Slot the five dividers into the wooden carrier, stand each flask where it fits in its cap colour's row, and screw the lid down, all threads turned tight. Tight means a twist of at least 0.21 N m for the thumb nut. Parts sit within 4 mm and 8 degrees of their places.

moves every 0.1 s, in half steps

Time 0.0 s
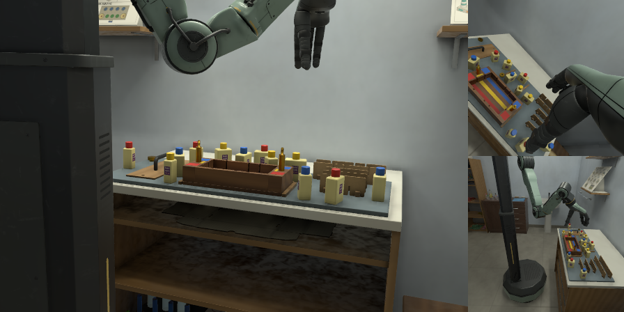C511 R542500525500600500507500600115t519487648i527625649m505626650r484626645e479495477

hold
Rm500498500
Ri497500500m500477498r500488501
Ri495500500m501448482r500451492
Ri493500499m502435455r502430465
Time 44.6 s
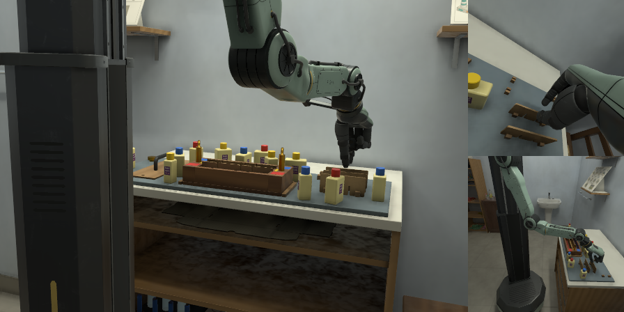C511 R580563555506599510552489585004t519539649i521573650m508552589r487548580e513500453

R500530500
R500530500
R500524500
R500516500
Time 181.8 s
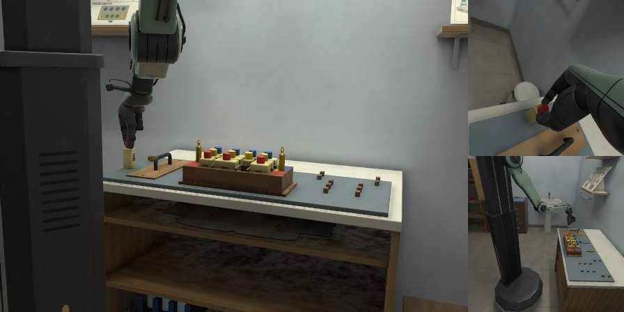C511 R423561592500600500456500590007t520536649i521573651m508552590r487548579e461490485

Rt500503499i500496499m500500499
Rt501508498i501493497m500500497r500500497
Rt501513497i501490496m500499496r500500496
R500488500t501512497m500500496
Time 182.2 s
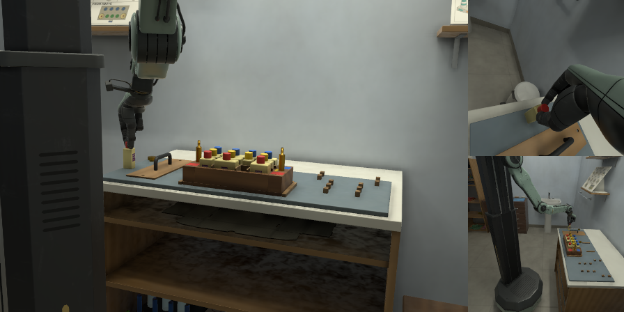C511 R423561592500600500456500590006t520537649i521572650m508552586r487548576e461490485

R502464499t501512497i502489497m500500496r500500497
R514444492500506500500m500500496r500500497
R534436479500518500500m500500496r500500497
R555438467500530500500m500500496r500501497
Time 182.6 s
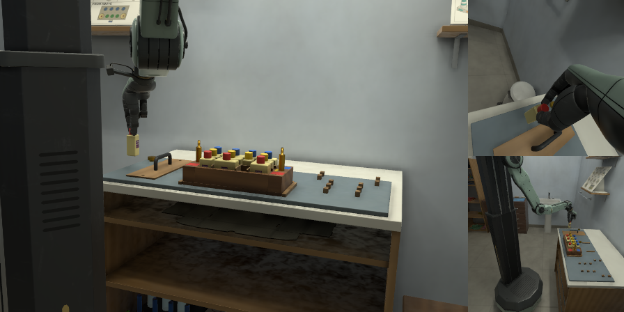C511 R428549589500600501465499594006t520537649i522572650m508553582r487548573e463493480

R573446456500542500500m500500496r500501497
R586452450498548501500
R595458444498552499500m500500497r500501497
R601462442498556499500
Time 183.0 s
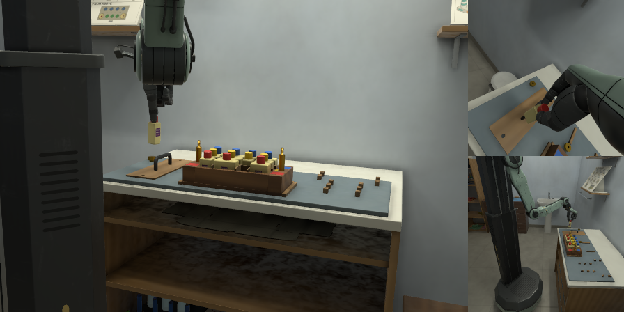C511 R447539578499600501502499600006t520537649i522572650m508553578r487550569e468500466

R601466442498556499500m500501498r500501498
R600468440498556499500
R602474440498558499500m500501499r500501499
R602478440497558497500
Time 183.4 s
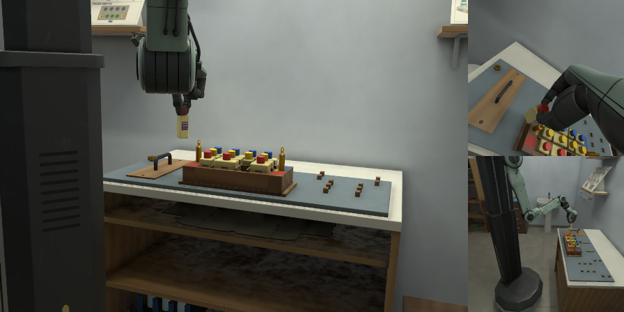C511 R470532564499600501544500590006t520537649i522572650m508554576r487551568e471504455

R603480442497556497500
R603484442498556499500
R602490440498558499500
R600496440497558497500
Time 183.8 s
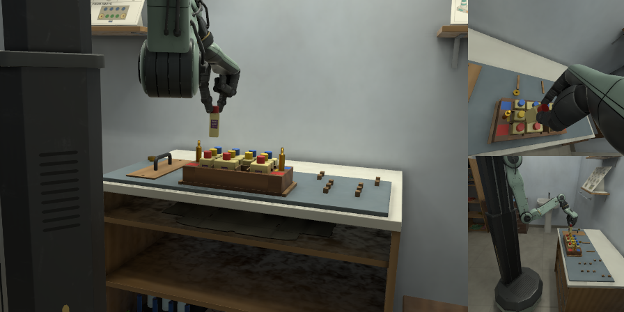C511 R492529551499600501578500563006t520537649i522572650m508554576r487551568e474505449

R599506443497556497500
R588520450498550499500
R561540465498534499500
R536554480499520496500
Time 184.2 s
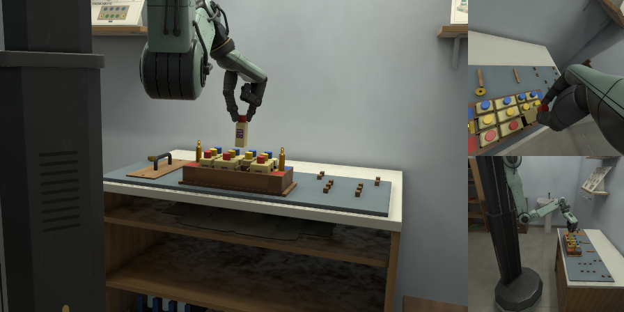C511 R508535542499600500593501536006t520537649i522572650m508554576r487551568e476505445

R514552492
R503538497
R500518500
R500504500500500500500
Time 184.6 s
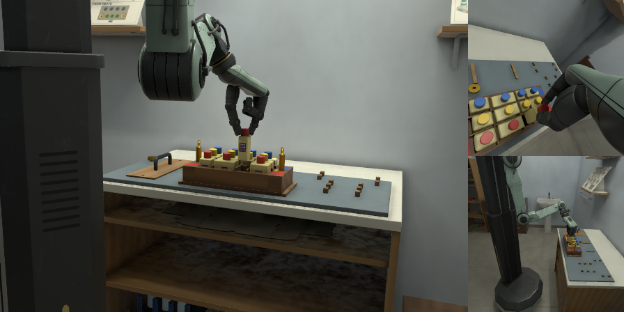C511 R509542541500600500594500534006t520537649i522572650m508554576r487551568e476506443

hold
hold
R499508498499500498500
R499518498
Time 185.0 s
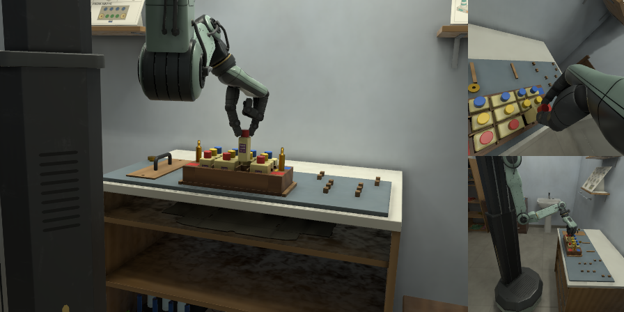C511 R509543541501600500594499534006t520537649i522572650m508554576r487551568e476506443

R499528498499500498500
R499534498
R499538498
R500540500
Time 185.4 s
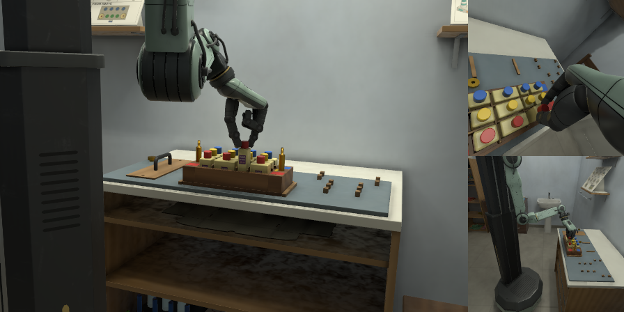C511 R509551541501600499594499534006t520537649i522572650m508554576r487551568e475506441

R500538500
R500534500
R500526500
R500518500
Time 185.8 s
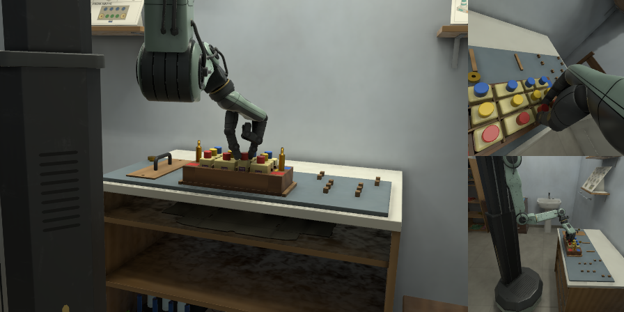C511 R509558541501600500594499534006t520537649i522572650m508554576r487551568e475506441

R499510498
hold
hold
hold
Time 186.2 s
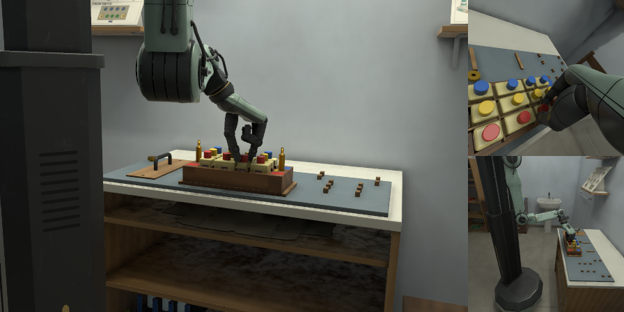C511 R509559541501600500594499534006t520538649i522572650m508554576r487551568e475506440

Rt502509498i501492498
Rt500503499i500497499
Rt500499500i500501500
hold
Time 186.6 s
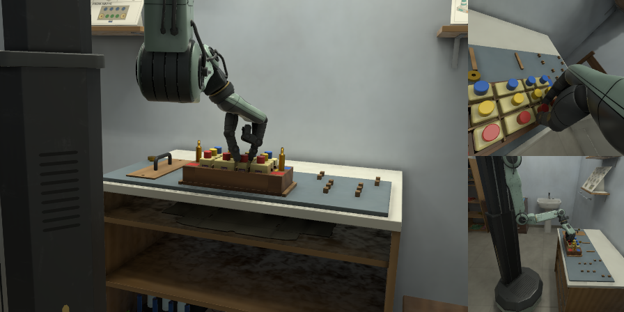C511 R509559541501600500594499534008t520536649i521573651m508554576r487551568e475506440

Rt500499500
Rt500499500i500501500
Rt500497500i500503500
Rt500492500i499509499m500499503r500499503
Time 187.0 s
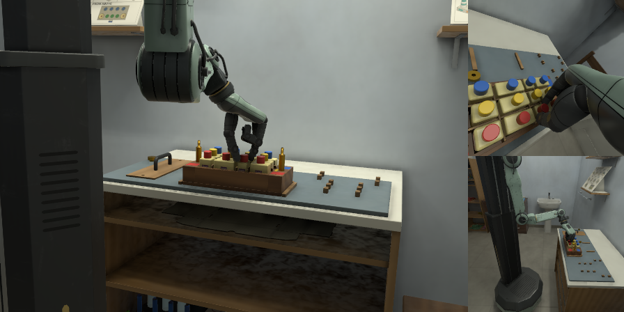C511 R509559541501600500594499534011t519535649i522575651m508554576r487551568e475506440

Rt500490500m500500505r500498507
Rm500499509r500497508
Rt500498500m500499509r500498508
Rt500503500i499500500m500500507
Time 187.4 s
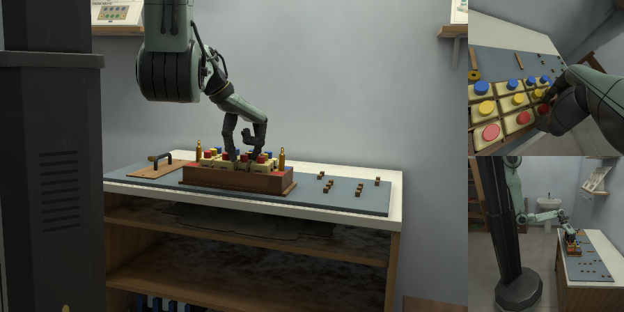C511 R509559541501600500594499534022t519527649i521583650m508552586r487548577e475506440

Rm500499504r500500503
Rm500500503r500500502
R501496502
R501482502
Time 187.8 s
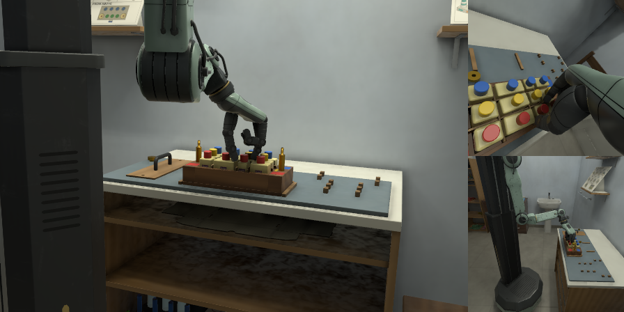C511 R509558541501600500594499534019t520530649i520583650m508552589r487548580e475506440

R497466503
R488454509
R481446515
R480454518
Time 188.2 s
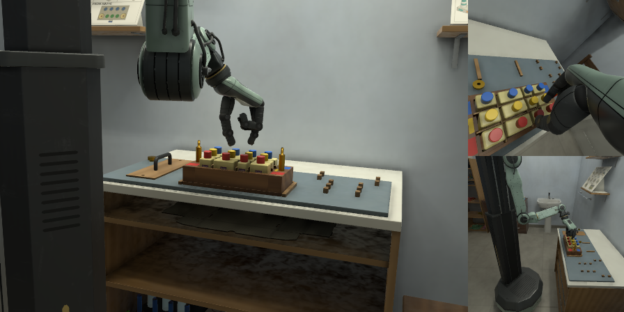C511 R506548543502600500594498534019t520530649i520583650m508552590r487548580e475506443

R484470517
R490486509
hold
hold
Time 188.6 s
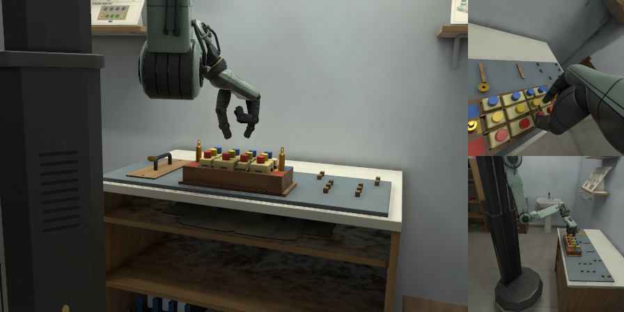C511 R504545545502600500594499534019t520530649i520583650m508552590r487548580e475505446

hold
Rt500499500i500502501m499500501
Rt500490502i500512503m499501511
Rt499475502i502525502m498517540
Rt500464500i505534499m499551556
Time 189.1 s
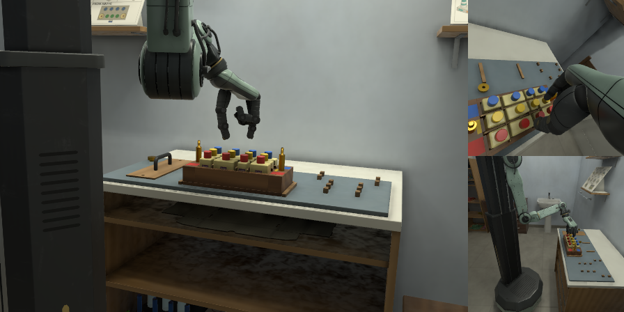C511 R505545545501600500594499534036t519520651i520596653m507553605r487548580e475505446

Rt501471498i508527497m499567545
Rt501480496i507517497m502549521
Ri506508498m502526502
Rm502512499
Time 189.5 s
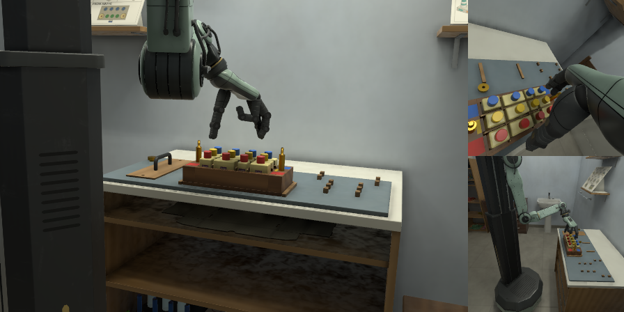C511 R505545545501600500594499534113t520489648i529624649m508617651r487548580e475505446

hold
Rm500505500
R500498500t500506501i500496501m500498500
R493490506500492500500t500510501i500492501m500493500
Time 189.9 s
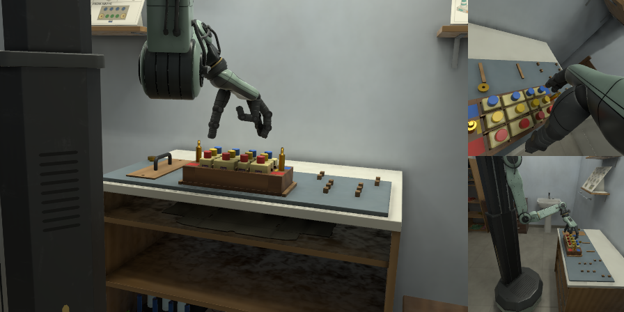C511 R505545545501600500594499534115t520488647i531625649m508625650r487548580e475505446

R485480514500480500500t500513501i500490501m500490500
R475478521500468500500t499512500i500490500m500489500
R468482527500460500500t499511501i500490500m500489501
R461486533500452500500t500511500i500489499m500489500
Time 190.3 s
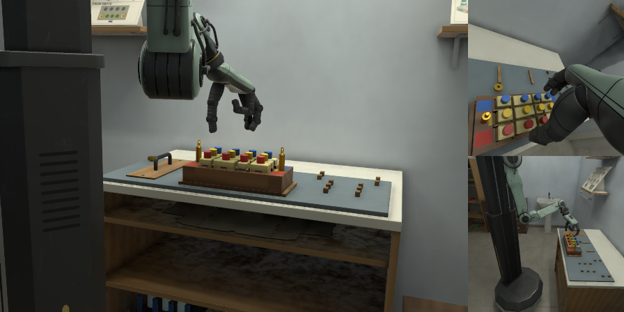C511 R499541549502600500584499554089t519504648i530611650m508612650r487548580e475505446

R456486538501446502500t500511500i500489500m500489500
R454488539501444502500t500511500i500489500m500489500
R454490539502444501500t500511500i500489500m500489500
R455492541502442501500t500510500i500489500m500489500
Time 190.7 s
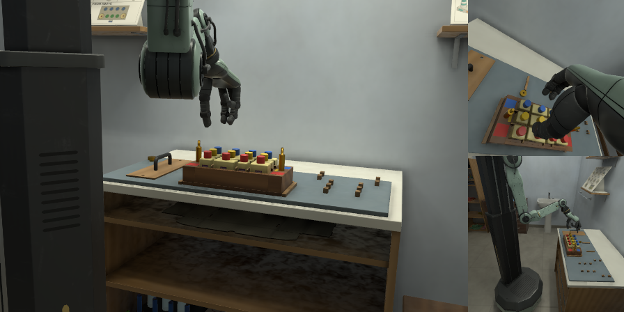C511 R489538558502600500554499584061t519517649i530597650m508598650r487548580e475505447

R455494541501442502500t500509500i500489500m500489500
R454496539501442502500t500508500i500489500m500489500
R455496541501442502500t500509500i500494500m500490500
R454498539501442502500t500502500i500495500m500495500
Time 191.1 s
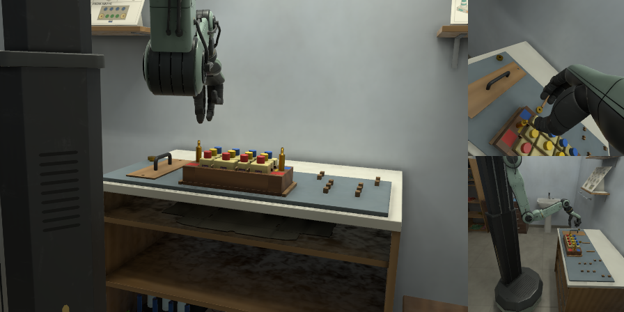C511 R479537567501600500512500599037t519528649i530584650m508584650r487548580e476504454

R455496541501444502500t500503500i500497500m500496500
R455498541501444502500t500500499i500499500m500499500
R454498539501442502500t500505499i500498500m500497499r500501498
R454500539501442502500t500501500i500499500m500499500r500501500
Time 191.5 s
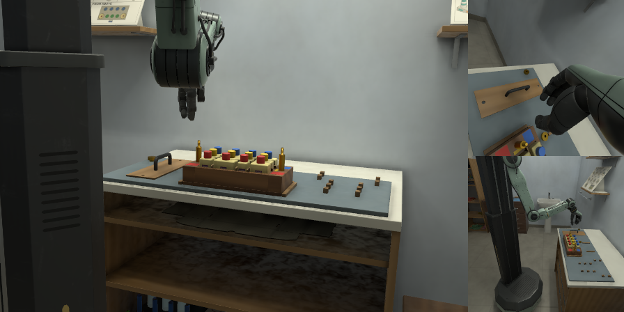C511 R469537576501600500468500595032t519530648i530582650m508581650r487548579e477501465

R455500541499442502500m500499500
R455502541499442502500t500504499i500497499m500498499r500500499
R455504541501442502500t500501500i501500500m500501500r500499501
R454506539501444502500
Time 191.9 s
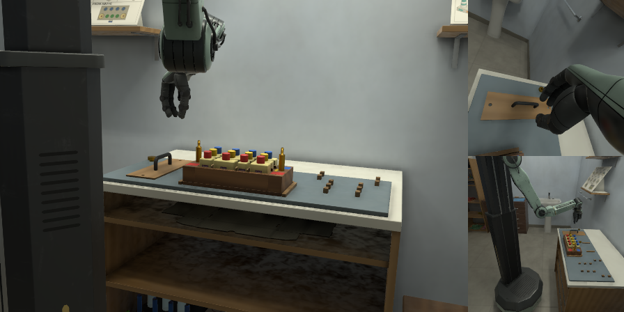C511 R459537585501600500430500571027t519533648i531579649m508579649r487549579e478493482

R456506536499448502500t500498501i500501501r500500501
R463508531499454502500
R468510527501460502500
R476514519500470500500
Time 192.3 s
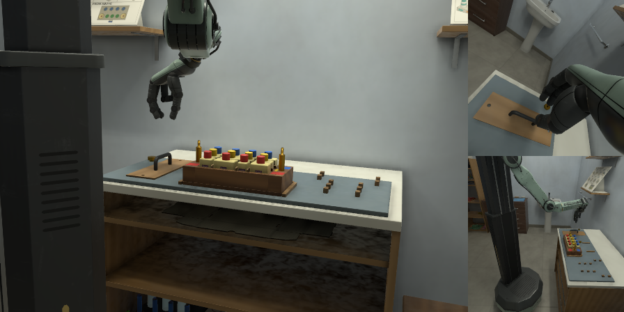C511 R450539592500600500409500541030t519531649i531580650m508581650r487549580e477481498

R487520512500482500500
R495518503
hold
R500500500
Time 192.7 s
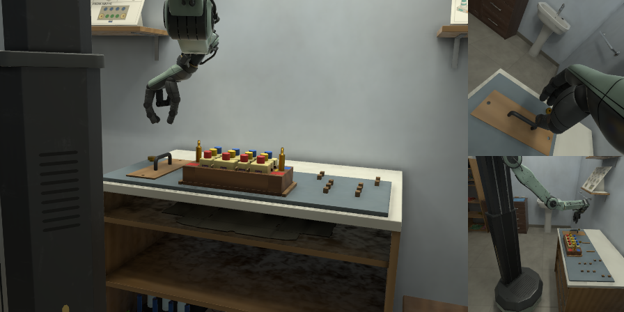C511 R448543594500600500406500534030t519531649i531580650m508581650r487549580e476477503

R500498500
hold
R500506500e500506500
R500520500e501518502
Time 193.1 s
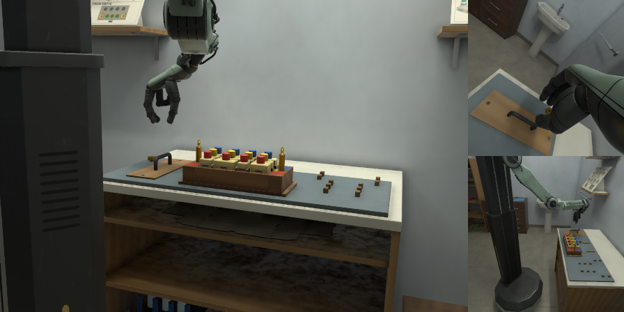C511 R448543594500600500406500534030t519531649i531580650m508581650r487549580e476478503

R500536500e501532502
R500546500e501538502
R500548500e501538502
R500540500e500538500
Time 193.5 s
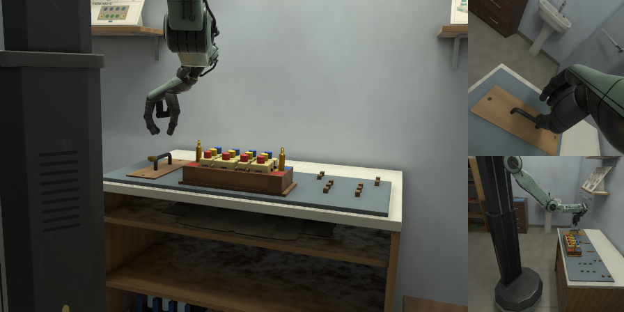C511 R448553594500600500406500534030t519531649i531580650m508581650r487549580e476485503

R500536500e500538500
R500534500e500538500
R500532500e500540500
R500520500e499536498
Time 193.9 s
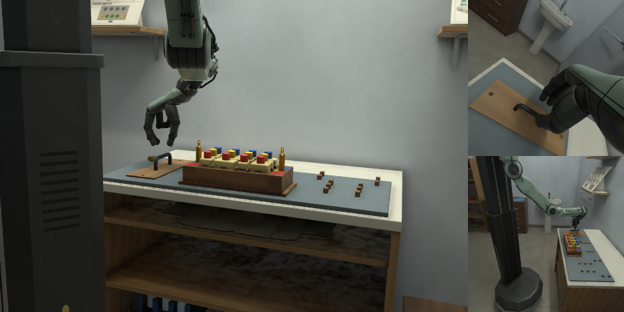C511 R448560594500600500406500534030t519531649i531580650m508581650r487549580e476494503

hold
hold
hold
hold
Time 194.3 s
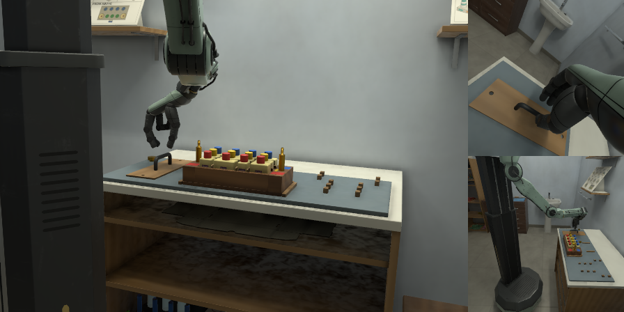C511 R448561594500600500406500534030t519531649i531580650m508581650r487549580e476496503

hold
R502512499
R502524499
R502532499
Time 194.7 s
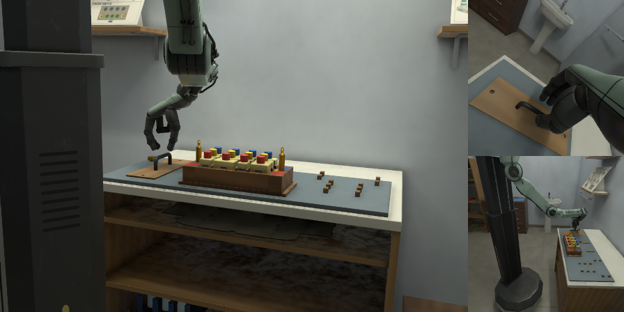C511 R448564594500600500406500534030t519531649i531580650m508581650r487549580e477496503

R502532499
R502526499
R500518500
R499510498
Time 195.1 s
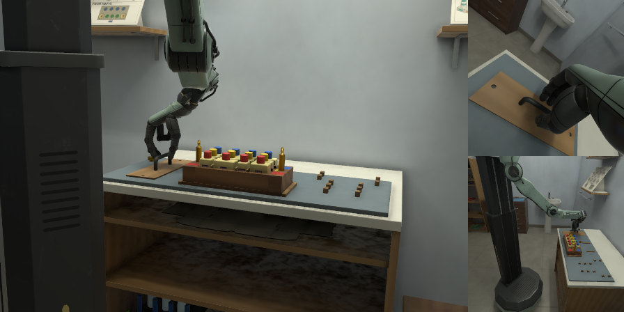C511 R449570594500600500406500534030t519531649i531580650m508581650r487549580e477495505

hold
hold
hold
Rt500504500i500495500m500497500
Rt500505500i500494500m500495500
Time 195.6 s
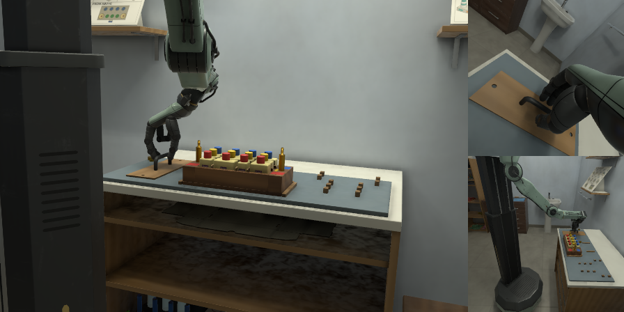C511 R448570594500600500406500534029t519532649i531579650m508580650r487549580e477495504

Rt500505500i500494500
Rt500504500i500493499m500495500
Rt500504500i500494500m500495500
Rt500504500i500494500m500495500
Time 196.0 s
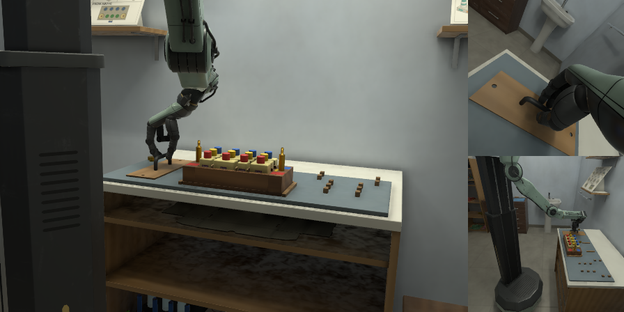C511 R448570594500600500406500534015t520538649i531571650m508574650r487549580e477495504

Rt500504500i500499500m500495500
Rt500504500i500501499m500495500
Rt499500500m500495500
Rt500502499i500497499m500499499
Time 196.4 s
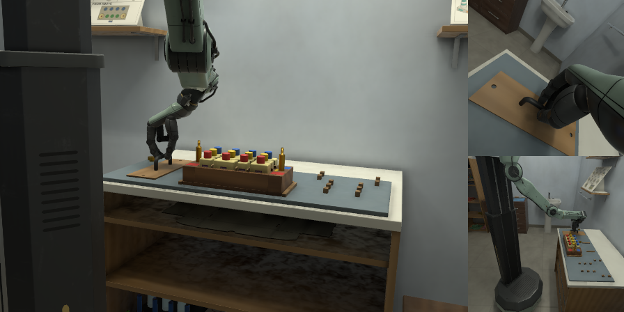C511 R448570594500600500406500534010t520541649i531571650m508569650r487549580e477495504

Rt501508497i499494499m499497498r500500498
Rt501515496i499492499m499495497r500500496
R500490500t501516495i498493498m499493497
R500470500i499493497r500500496
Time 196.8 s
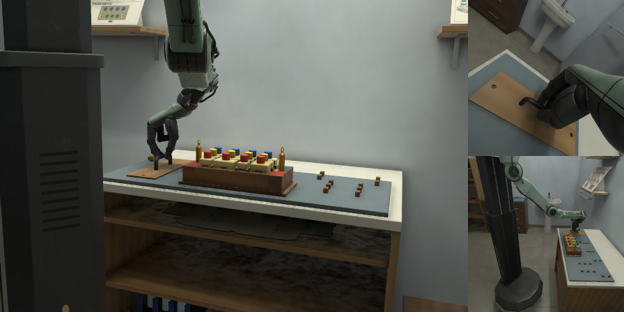C511 R448569594500600500406500534007t519542648i531568650m508569650r487549576e477495504

R505454497500504500500i498492497r500500497
R516444490500512500500m500493497r500500497
R526442481500518500500r500501497
R535448474500526500500
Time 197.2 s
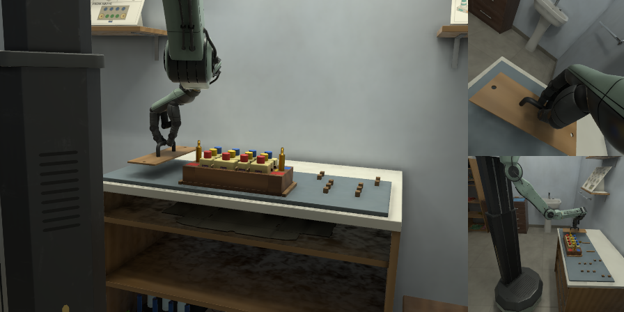C511 R452558592500600501409500541007t519543648i530568650m508569650r487549573e478501497

R539454469500532500500r500501497
R545456465498536501500
R549460464498538501500r500501497
R552464463500540500500
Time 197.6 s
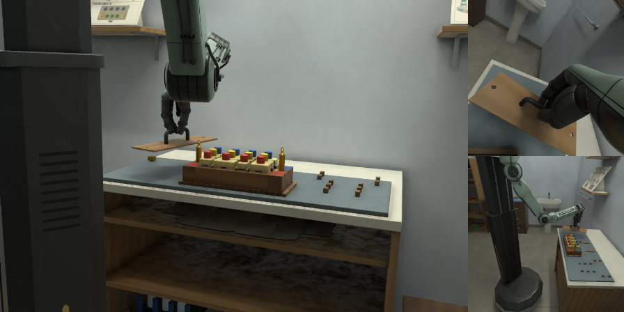C511 R461548584500600501423499564007t519543648i530568650m508569650r487550569e480510485

R552468461500540500500
R554470461498542501500t502514496r500501499
R552474461498542501500
R552476463499540498500
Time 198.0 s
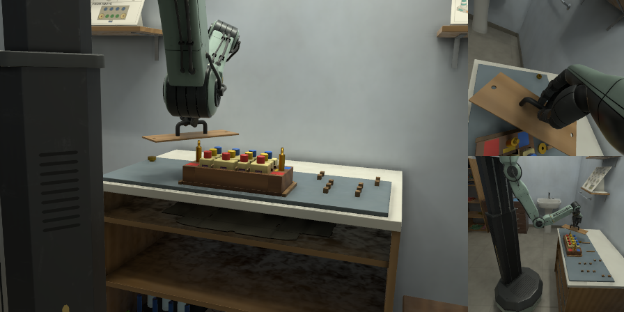C511 R473541576499600501448499585007t519542648i530568650m508569650r487551568e481516473

R552478463499540498500
R552478463498540501500
R552480463498540501500
R552484463499540498500
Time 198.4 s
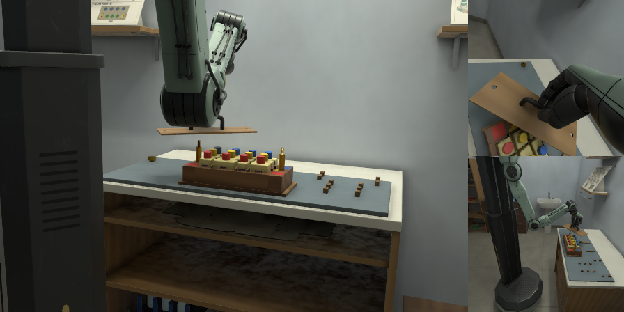C511 R484536567499600501476499597007t519542648i530568650m508569650r487552568e481520464

R552486461499540498500
R550490462498540499500
R550492464499540498500
R551496466499538498500
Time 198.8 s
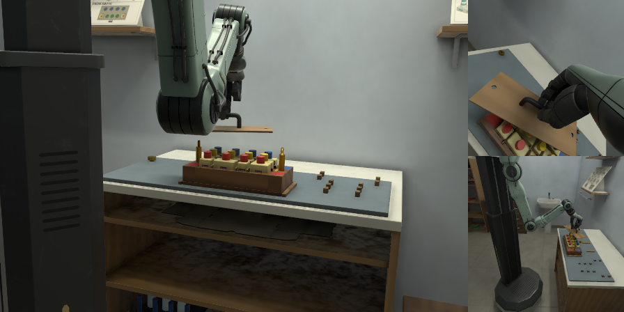C511 R495534559500600502507498600007t519542648i530568650m508569650r487552568e481522456

R547502467500536500500
R540510473500532500500
R533518477498526499500
R521522486498516499500
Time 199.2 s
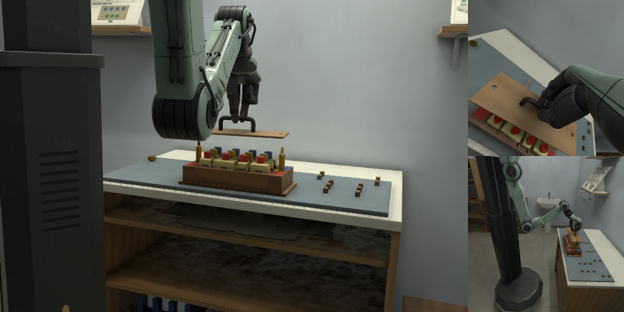C511 R504536552500600501531499595007t519542648i530568650m508569650r487552568e480523450

R511526493499508498500
R505518497499504498500
hold
hold
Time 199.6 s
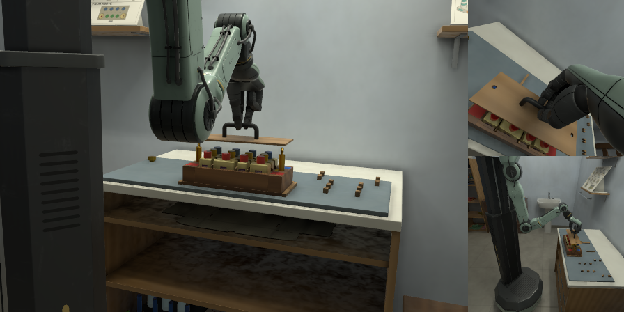C511 R506539551501600501534499594007t519542648i530568650m508569650r487552568e479524448

R500506500501500502500
R500512500501500504500
R500514500
R500512500
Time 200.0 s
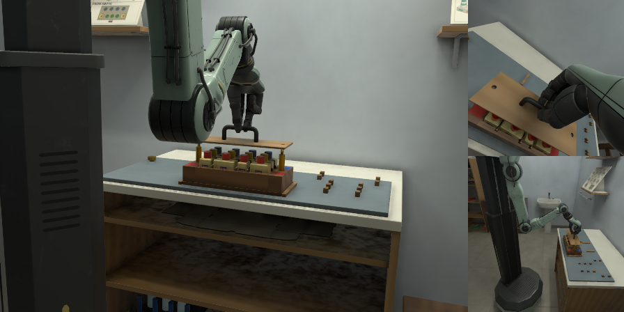C511 R506542551499600501534499594007t519542648i530568650m508569650r487552568e479524447

R500510500
R500508500
R500504500
hold
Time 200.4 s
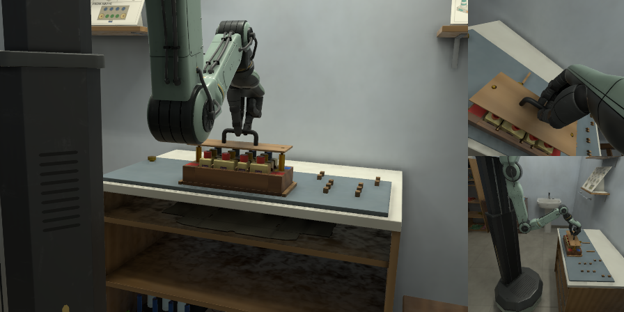C511 R506544551499600501534499594007t519542648i530568650m508569650r487552568e479524446

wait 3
R498498501
hold
Rt501514496i499491497
hold
